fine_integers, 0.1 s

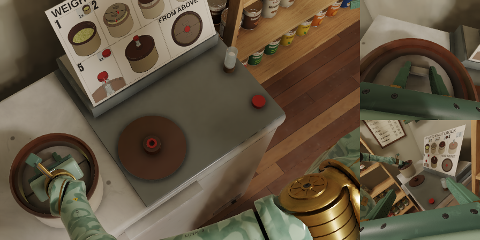R 349 -224 1178, 39 90 -21, 88 -43 -19, 110. L 496 574 993, 74 5 -67, 6 -100 0, 40. Base. Camera -6 522 2133, 34 -23 -91, -52 -85 2
34893,-22387,117812,-17447,-9143,-12412,11000,49578,57383,99348,-28420,-904,-12695,3969,0,0,0

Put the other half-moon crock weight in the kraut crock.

34852,-22443,117804,-17440,-9139,-12417,11000,49601,57393,99202,-28404,-914,-12731,5769,3,-12,0
